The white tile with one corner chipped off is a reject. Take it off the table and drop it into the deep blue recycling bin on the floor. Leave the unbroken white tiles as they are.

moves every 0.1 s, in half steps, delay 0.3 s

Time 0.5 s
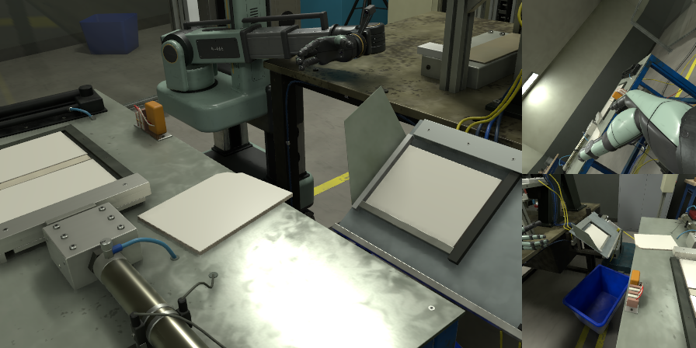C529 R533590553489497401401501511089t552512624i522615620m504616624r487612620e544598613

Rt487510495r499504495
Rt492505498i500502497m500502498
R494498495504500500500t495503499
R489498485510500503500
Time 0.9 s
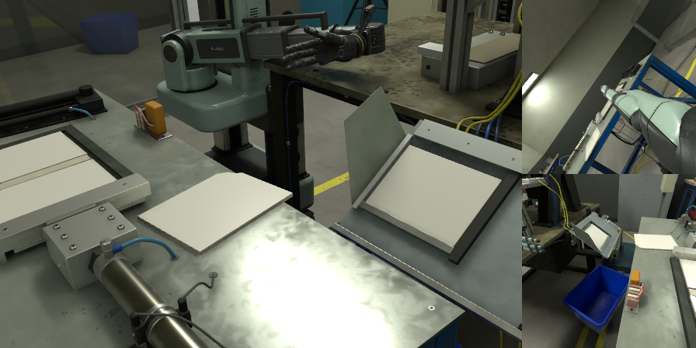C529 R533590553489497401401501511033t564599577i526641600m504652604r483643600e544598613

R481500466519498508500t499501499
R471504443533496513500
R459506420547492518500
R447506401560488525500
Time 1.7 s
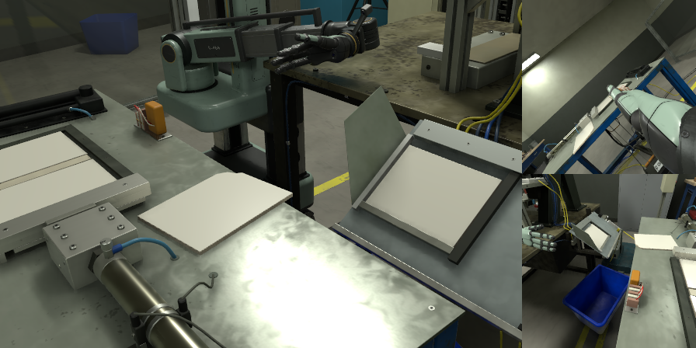C529 R527592541492520402401489506028t556604574i526641601m505654602r483644598e538592604

R424510385565460534500
R424514387561456536500
R424516387557450535500
R422520387553446537500
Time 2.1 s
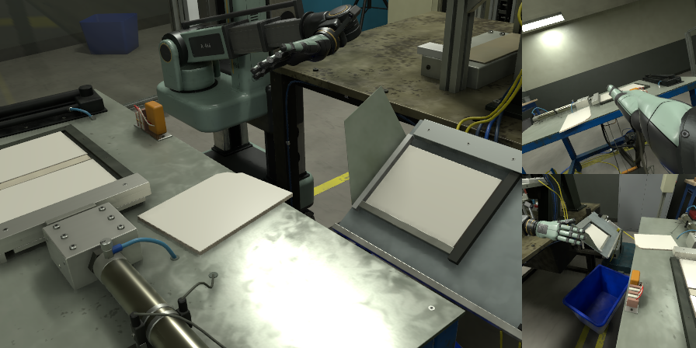C529 R515595522498556417405473483028t556604574i526641601m505654602r483644598e524583588

R422522389547442536500
R421524391541438538500
R421526393535436537500
R421528395529434539500
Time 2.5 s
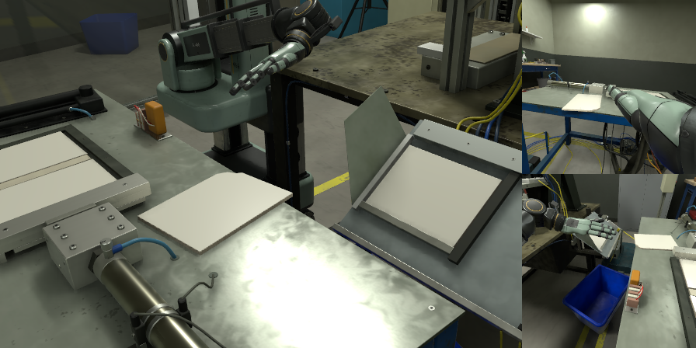C529 R503599505503581442420467449028t556604574i526641601m505654602r483644597e508576571

R426526401521438536500
R433522414513444531500
R444516431508456523500
R456510452505468516500
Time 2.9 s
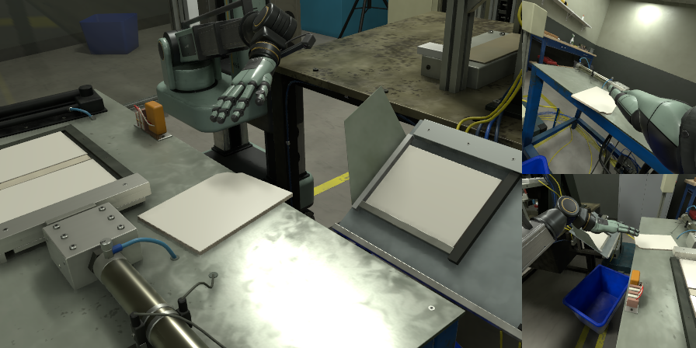C529 R491604488501593463451468419028t556604574i526641601m504654602r483644597e490574553

R472504471501482510500
R485500487
hold
hold
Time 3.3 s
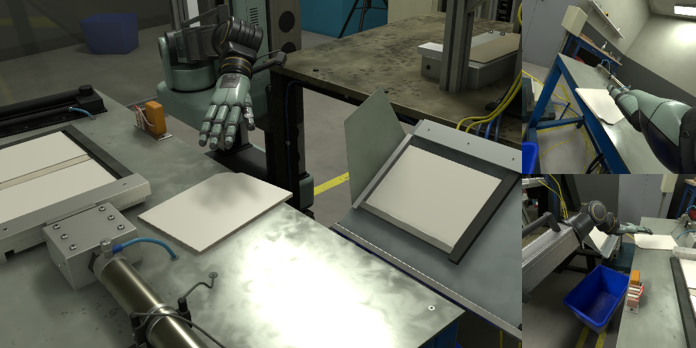C529 R481608475496595469481469407028t556604574i526641601m504654602r483644597e477575541

hold
hold
hold
hold
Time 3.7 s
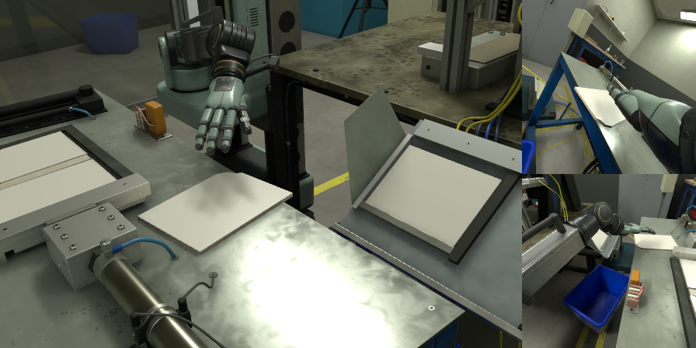C529 R479608474495595469485469406028t556604574i526641601m504654602r483644597e475575539

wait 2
R499504494
R499512484
R501530466
R502544452
R503558442
R505562440
R504564450
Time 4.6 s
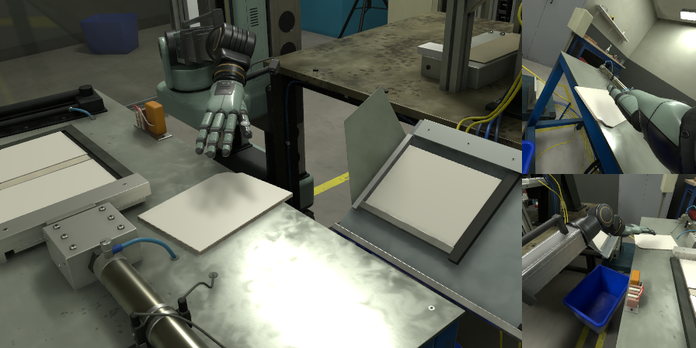C529 R479610471495595469485468406028t556604574i526641601m504654602r483644597e475577537

R501562466
R500556482
R499550492
R498542498m500499501
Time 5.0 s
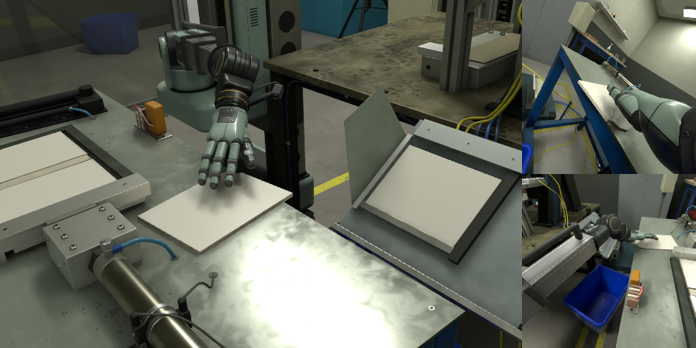C529 R480620462495595469485469406028t556604574i526641601m504654602r483644597e476585528

R498540498i501497503r500499502
Ri501496504r500498502
R498528498i501496505m500494508r500497504
Ri502495505m500493509r500496505
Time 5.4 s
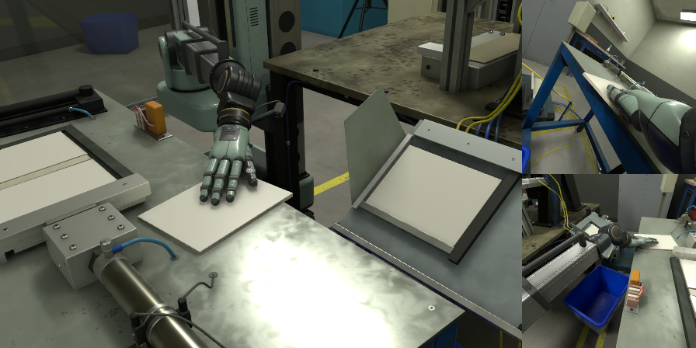C529 R480627460495594466485465407033t556604574i526646594m504657597r482647594e477592527

Rt499499502i502495505m500492510r500494508
Ri502494506m500493508r500493509
Ri502493506m500493509r500494508
R500522500i502494505m500492510r500493508
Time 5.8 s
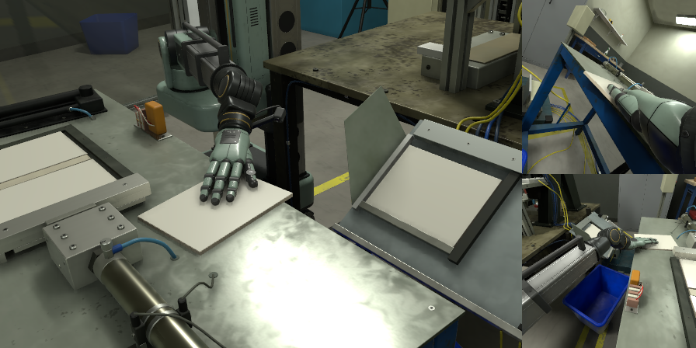C529 R480628460495593463485463408033t556605573i526647592m504658596r482649592e477595528

R502520504t500499503i503494504m500491511
R511516515i502493507m500488513r500493509
R521514530m501487514r501491510
R534512547t501498503r501489512
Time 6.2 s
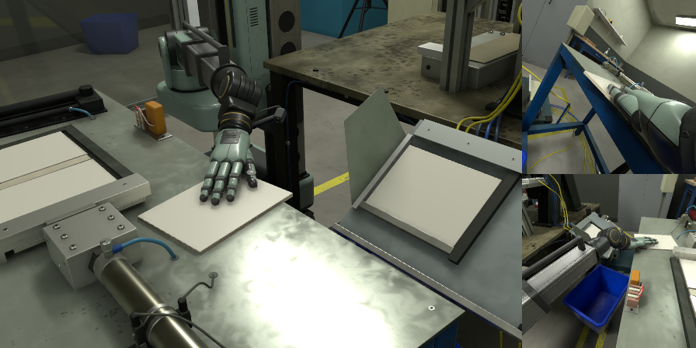C529 R480628460494593463485462409033t555605573i527647591m504658596r482649592e477595528

R541514558i501494508r502488512
R539508554512498499500i501494508r502489512
R530496543t502498502m502487514
R519476530510498499500t502498501i501494508m502487514
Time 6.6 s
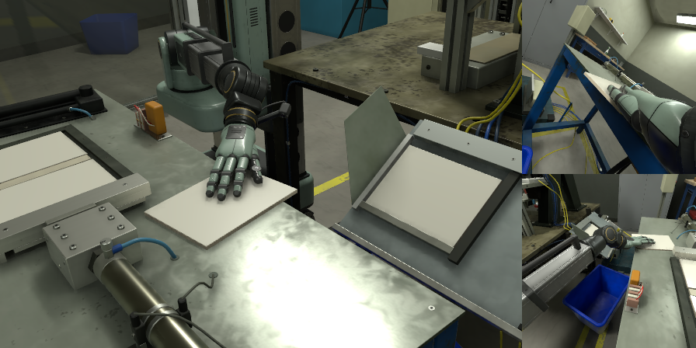C529 R484627464494593464485464408032t555604575i527645593m503657597r481648594e479594531

R510452523506498499500t502499500i501494507m502486514r502489511
R505436531496500500500t499501498m502488512
R504428545482500502500t499502498i500501499m501491508r501494505
R504430563469502505500i499504496m500505496r500506494
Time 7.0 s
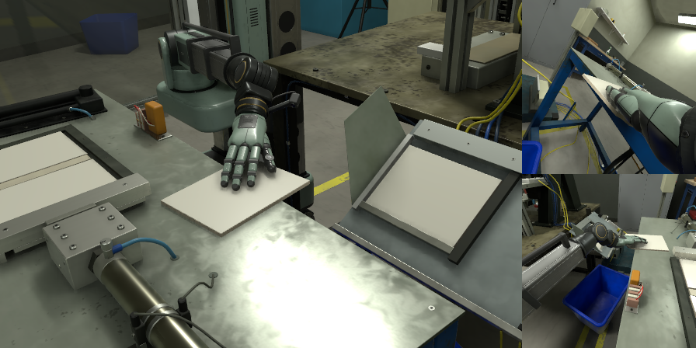C529 R489625470494594466485465407030t557602577i528642599m504652604r482642600e483591537

R507440575459500506500m499508492r499508492
R507448579455502506500m499509492r499508492
R509452579453500506500t501499500m499506493r499504496
R506458571459502506500i500501499
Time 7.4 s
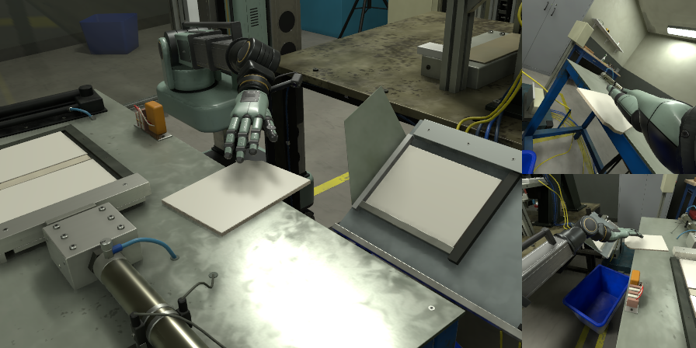C529 R490614477493589456485455412025t556604575i528642599m505645611r483638604e485585546

R505468555467500505500t499500500r500501499
R503478536478500504500t499501500m500501499
hold
hold
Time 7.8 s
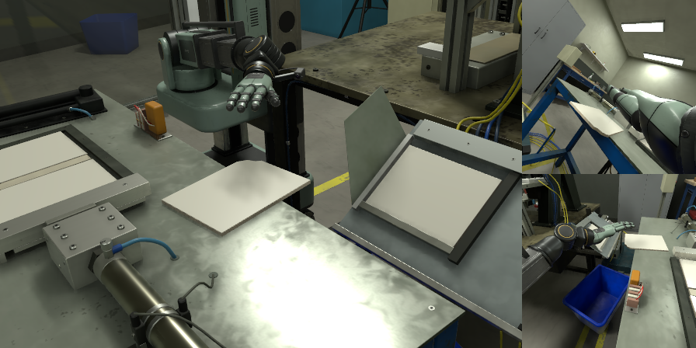C529 R491606489489576435487435426030t557603575i527643597m504653603r482645598e486589564

hold
hold
Rt501500500
hold
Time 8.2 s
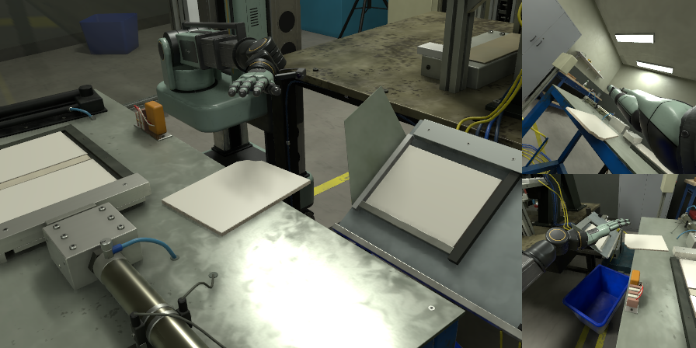C529 R492604492488570430488429431030t556604574i527644597m504653602r482645597e487592570

R496498500
R494498499t497501500
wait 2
Rt501499500
Rt502499500
hold
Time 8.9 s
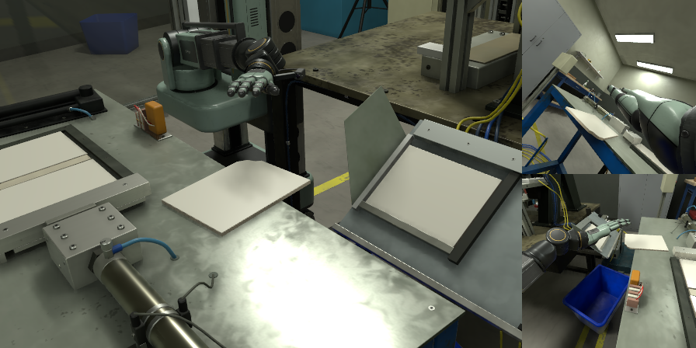C529 R491604492488570430488429430029t554604575i527644597m504653602r482645597e486592570

Rt501500500
Rt511493504i499495506m500498502r500500501
Rt522468520i497486514m500487511r501494506
Rt513438538i495471523m500472519r502488512
Rt480415545i495470520m500469517r504472520
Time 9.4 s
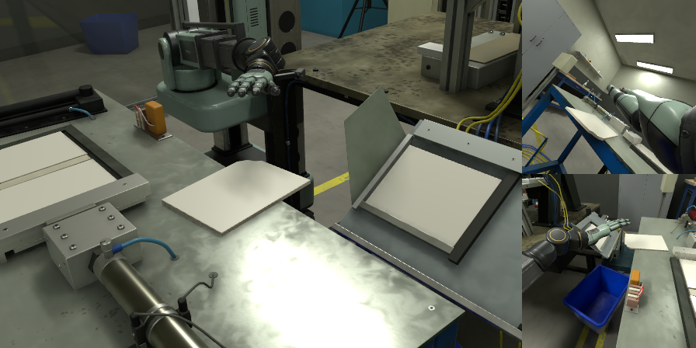C529 R491604492488570430488429430030t556603575i527644597m504653602r482645597e486592570

Rt442413530i497480512m500470512r504471517
Rt450444514i499488506m500481506r503481510
Rt466470499m500487502r501488504
Rt486489497
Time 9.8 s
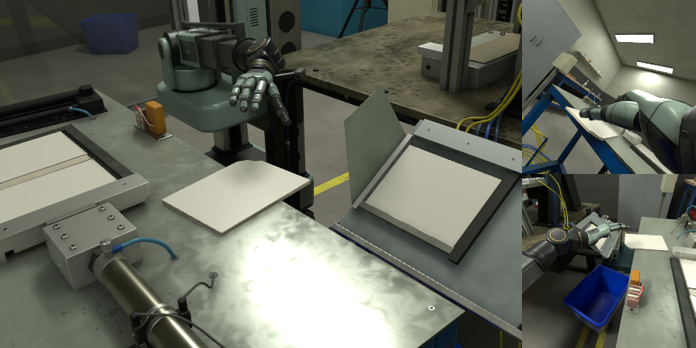C529 R491604492488570430488429430071t563532619i522614621m504623621r485625614e486592570

Rt493500500i500497501m500496500r500494501
R500502500496502500500t497507500i500496501m500495500r500493501
R500506498490502501500t499511501i500493501m500492501r500491500
R505512494480504504500t500511500i500492500m500489500r500489500
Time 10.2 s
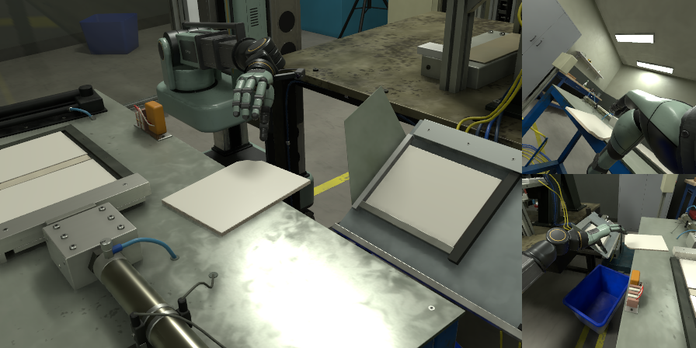C529 R491604492488570430488429430096t517489624i521605625m504606625r487608621e486592570

R507518491469504505500t500510500i500495499m500489500r500489500
R509524489461504509500t500511500i500497498m500489500r500489500
R511526487457504508500t500511500i500496499m499489500r500489500
R511528487455506510500t500511500i500493500m499489500r500489500
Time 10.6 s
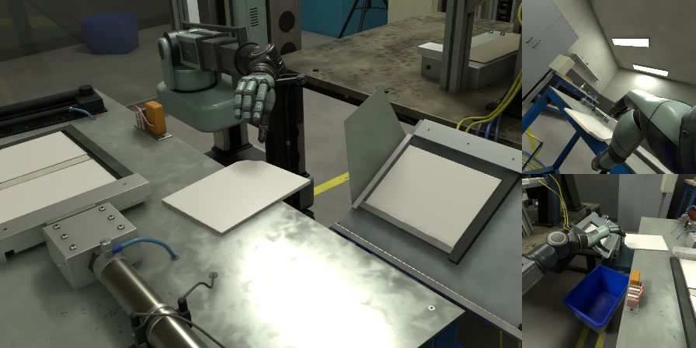C529 R492605491486565426488424436079t515502625i521594627m504596625r487596621e487595570

R513528485455506508500t500511500i500490500m500489500r500489500
R513528485455504510500t500509500i500489500m500489500r500489500
R513526485455504510500t500507500i500489500m500493500r500495500
R512526483457504508500t500502500i500490500m500495500r500495500
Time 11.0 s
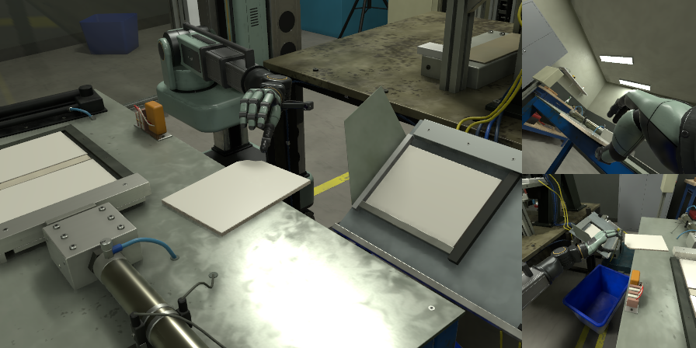C529 R493609488480545413491411456055t515515625i521587626m504582625r487582621e490609569

R510524479459504506500t500502500i500495500m500495500r500495500
R505518470469502505500t500503500i500494500m500495500
R497512462478502504500t500504500i500494500m500495500r500495500
R490504453t500505500i500494500m500495500r500495500
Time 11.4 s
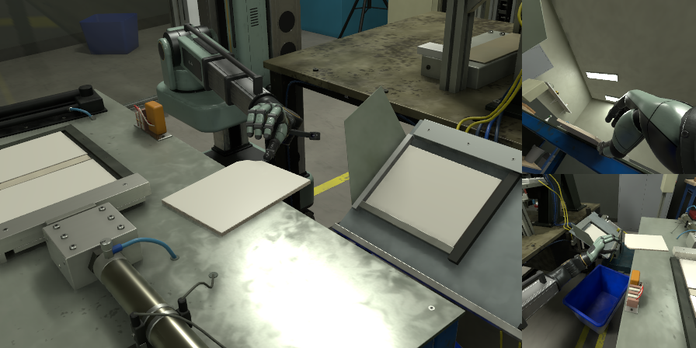C529 R495613486476521405495402479037t515522625i521574626m504573625r487574621e493624564

R485502446t500503499i500497499m500499499
R483498444t501511497i500494498m500496499
R483498444t500501500i500499500m500499500
R485498446t500506499i500496500m500498500
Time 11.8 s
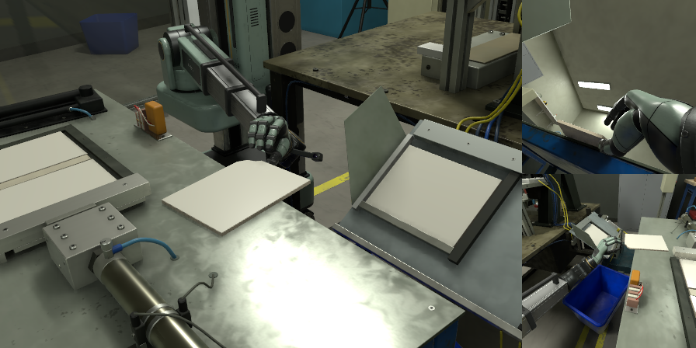C529 R495614479475509404497400491026t515526625i521568626m504567625r487567621e495633555

R485498448t500509498i500494499m500497499
R488498459t499499500i500501500m500500501
R491498471t499494502m500501501
Rt499491502m500502501
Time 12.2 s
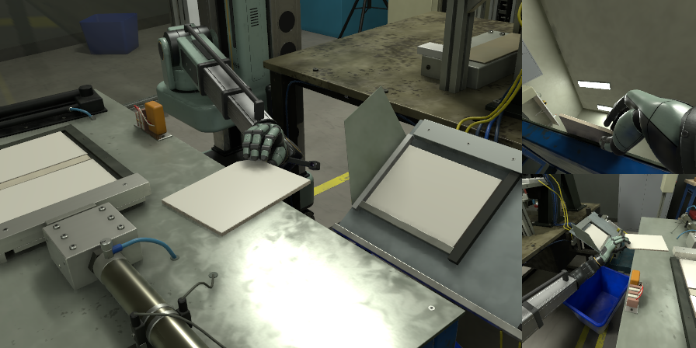C529 R493614470475509404497400492017t516532623i521564625m504565625r487566621e493634546

R497498494
hold
Rt500505500i500498500m500496500r500497500
Ri500496500m500495500r500495500
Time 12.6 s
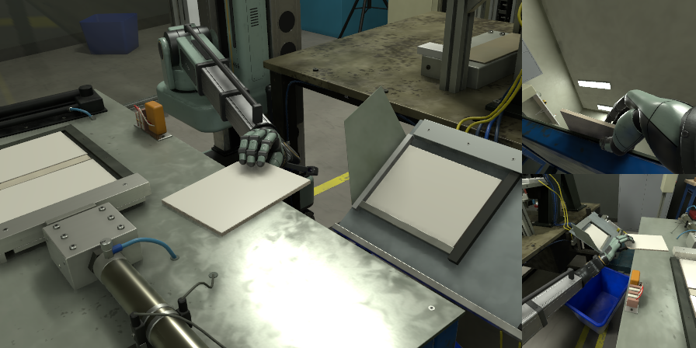C529 R491614465475509404497400492022t515529624i521565625m504565625r487566621e492634541

Rt500505500m500495500
Rt500505500i500496500m500494500r500495500
Rt500504500i500496500m500494500r500495500
Rt500504500i500496500m500494500r500495500
Rt500505500i500496500m500499499r500495500
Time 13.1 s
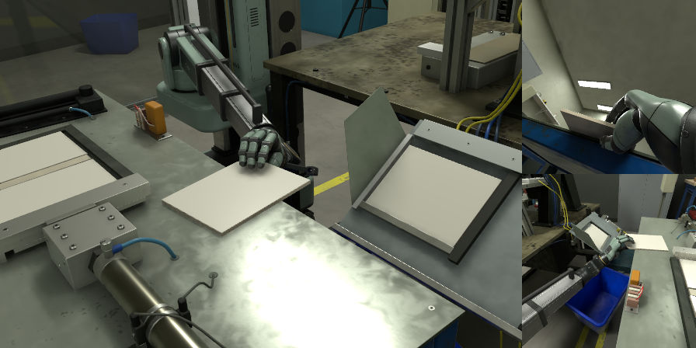C529 R491614465475509404497400492014t515533624i521562625m504561626r487562621e492634540

R498498500i500496500m500500499r500495500
Rt501500500i500496500r500499500
Rt500503499i500499500m500498499r500498499
R498498500500500500500t502515494i499494497m500495498r501496498
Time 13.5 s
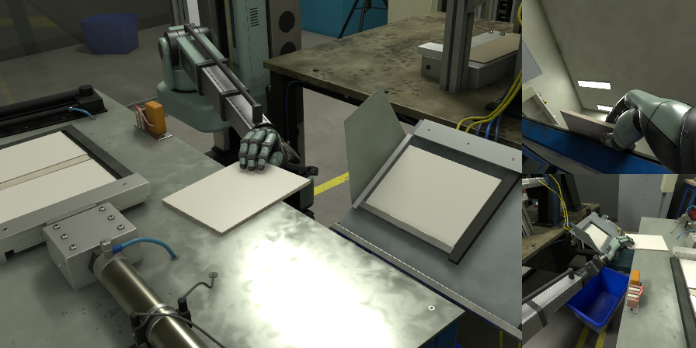C529 R491614465475509404497400492006t515537625i521558625m504557626r487557622e492634540

Rt503527488i499488494m501492496r501495498
Rt504534483i499483492m501490495r501494498
R498498500
Rt504532484
hold
R498492502r501494497
